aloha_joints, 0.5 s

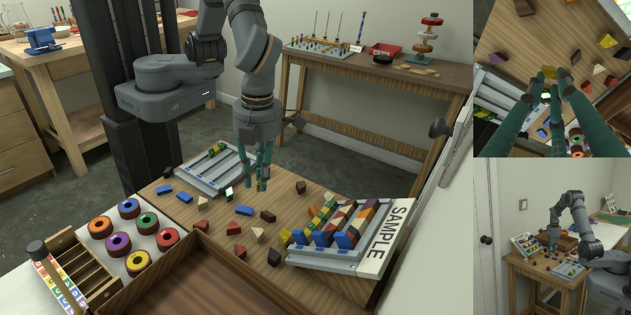R joints -43 73 33 96 -14 56 54, 523 -92 72, 4 -1 -100, 98 -17 4, 27. Torso joints 732. Base. Camera 829 -522 531, -52 61 -59, 76 64 -1
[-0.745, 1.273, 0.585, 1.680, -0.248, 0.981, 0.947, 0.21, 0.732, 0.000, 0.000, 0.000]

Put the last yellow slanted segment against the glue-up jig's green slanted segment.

[-0.926, 1.670, 0.341, 2.135, -0.177, 0.761, 0.404, 0.17, 0.732, 0.000, 0.000, 0.000]
